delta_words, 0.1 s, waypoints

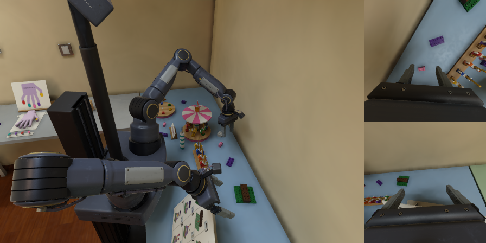R 131 649 433, 70 71 12, 17 0 -99, 110. L 252 840 987, 8 99 -11, -78 0 -62, 56. Base. Camera 987, -1 61 79, 100 1 0

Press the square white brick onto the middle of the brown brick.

R right 1 down 1 near 1 L left 14 up 7 away 82 tipaway 4 ccw 10 tipleft 3 B500500500
